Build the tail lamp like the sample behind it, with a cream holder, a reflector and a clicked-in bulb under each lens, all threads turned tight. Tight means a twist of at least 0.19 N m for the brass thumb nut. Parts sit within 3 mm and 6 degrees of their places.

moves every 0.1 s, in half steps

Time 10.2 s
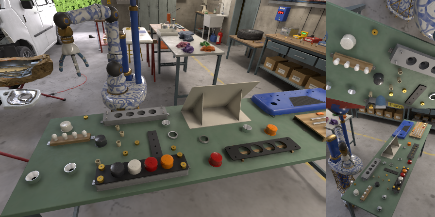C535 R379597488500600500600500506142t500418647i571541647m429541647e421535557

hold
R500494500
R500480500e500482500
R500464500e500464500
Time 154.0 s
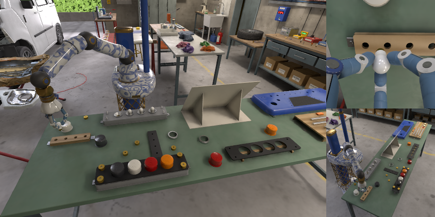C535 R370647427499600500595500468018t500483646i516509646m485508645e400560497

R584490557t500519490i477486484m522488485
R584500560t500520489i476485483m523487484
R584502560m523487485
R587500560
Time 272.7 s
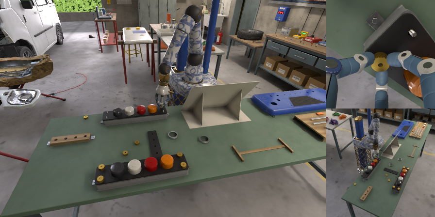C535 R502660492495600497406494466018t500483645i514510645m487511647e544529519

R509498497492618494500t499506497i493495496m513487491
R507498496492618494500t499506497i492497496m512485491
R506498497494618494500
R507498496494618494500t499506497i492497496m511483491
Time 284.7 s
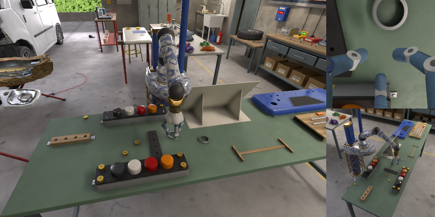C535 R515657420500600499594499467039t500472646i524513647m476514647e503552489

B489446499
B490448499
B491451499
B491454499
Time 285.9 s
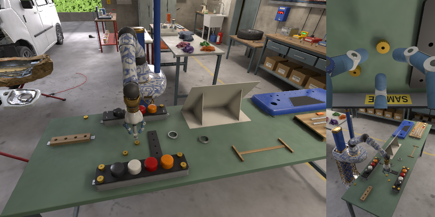C535 R468657420501600499594499467039t500472646i524513647m476514647e457552489

hold
hold
hold
hold
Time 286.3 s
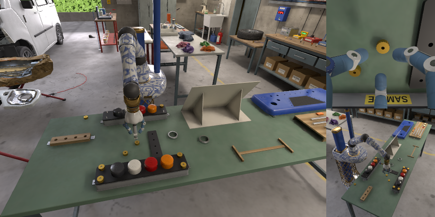C535 R468657420500600499594499467039t500472646i524513647m476514647e457552489

hold
R501512499
R503524497
R506538494500498500500
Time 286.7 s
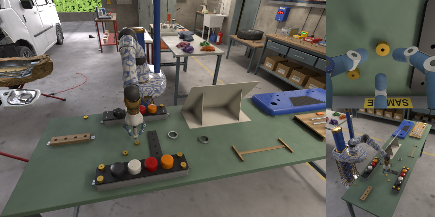C535 R468661420500600500594500467039t500472646i524513647m476514647e457554488

R507544496
R506544497500498500500
R504538499
R501530499
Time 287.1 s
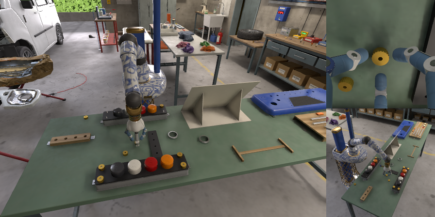C535 R469670419500600500595500468039t500472646i524513647m476514647e458559485

R500524500
R500514500
hold
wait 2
Rt500505500i495498500m505497500
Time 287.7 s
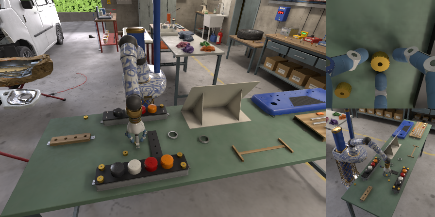C535 R469672419500600500595500468039t500472646i524513647m476514647e458561484

hold
Rt500505500i495497500m505497499
Rt500505500i495497500m505497499
Rt500504500i496497500m505497500
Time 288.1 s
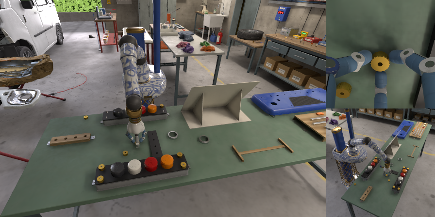C535 R469672419500600500595500468026t500479646i518511647m482511646e458561484

Rt500504500i495497500
Ri495497500m504497500
Rt500501500i498498499m502499499
Rt500504498i494496496m506497497
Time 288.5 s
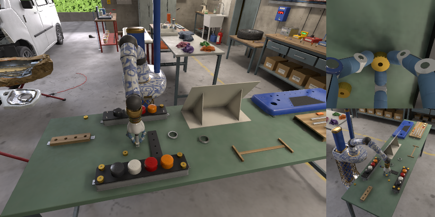C535 R469672419500600500595499468021t500481647i516509648m484509647e458561484

Rt500508496i490494494m510495494
Rt500509496i488493494m511494494
Rt500506497i492495496m507496496
Rm507496497
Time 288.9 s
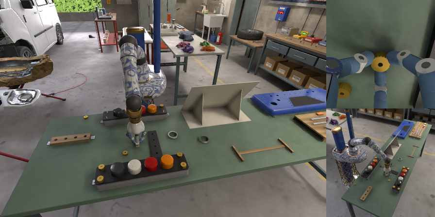C535 R469672419500600500595500468019t500482646i515509647m485508646e458561484

hold
Rt500506498
hold
hold
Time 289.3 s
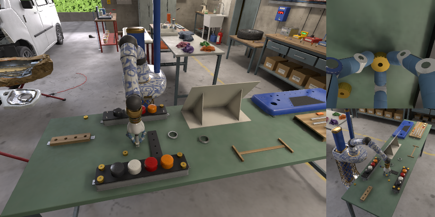C535 R469672419500600500595500468019t500481646i515509647m485508646e458561484

R500484500
R500464500
R503438506
R507418513
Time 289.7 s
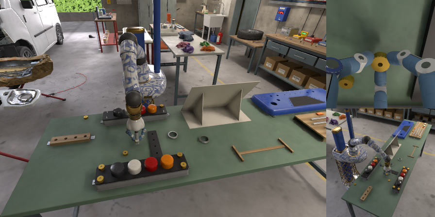C535 R470665419500600500595499468019t500481646i515509647m485508646e458557486

R517410528
R528418543501498501500t500507497i491494495m508496496
R531442548501490501500t500508497i490494495m509496496
R528466543503478500500t500509496i489493494m511495495
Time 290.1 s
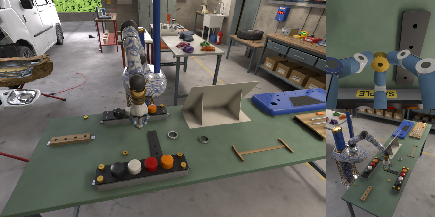C535 R475649427500600499596500471019t500482646i515509647m485508646e459544496

R521484533501470499500
R517492526501466499500
R517496526501464501500t500505498i493495496m507497497
R517496526501464501500
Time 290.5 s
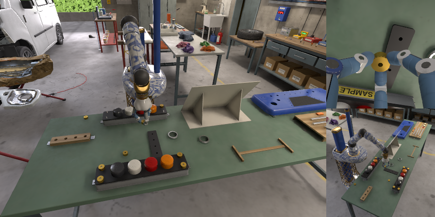C535 R479647433500600500600500495019t500482646i515509647m486509646e459540500

R521498533501464499500
R524500538501466499500i492495496
R528500545500466500500
R532500550501464501500
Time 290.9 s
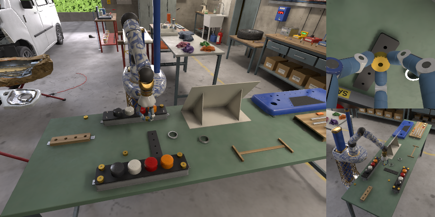C535 R484647441500600500598500520019t500482646i516509647m486509646e459537504

R534498551501464501500
R534500551501464499500
R534500551501466499500
R534498551500466500500
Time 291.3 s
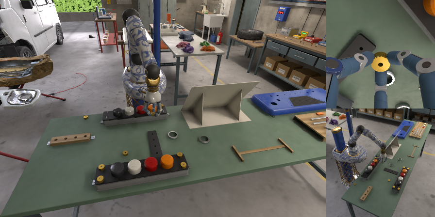C535 R491647452500600500589500545019t500482646i516509647m486509646e460533508

R534498551500464500500
R532500553501464499500
R532500550501466499500
R534500551501464501500
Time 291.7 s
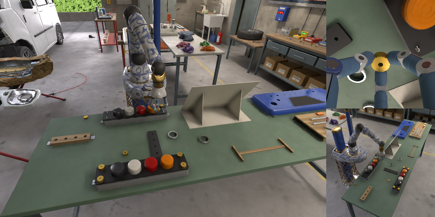C535 R498646463500600500574500567019t500482646i516509647m486509646e462530513

R534498551501464501500
R532498550501466499500
R525500540501468499500
R518502530500472500500
